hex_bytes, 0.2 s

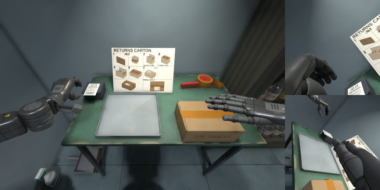R 290 353 223, -29 94 18, -80 -34 49, 29, tips 55 104 75, 27 143 97, 4 154 102, -18 145 98, -40 123 85. L -298 379 426, -1 77 64, 1 64 -77, 34, tips 15 -23 124, 21 -71 125, 4 -71 126, -12 -72 121, -28 -74 109. Base. Head 3 41. Camera 1365, 0 69 72, 100 0 0

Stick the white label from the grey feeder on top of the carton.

800800800800800800B1B8008008008008008008008008008008008008008008007DB805884800800800A51800800800800800800800800800800800800800800800800800800800800
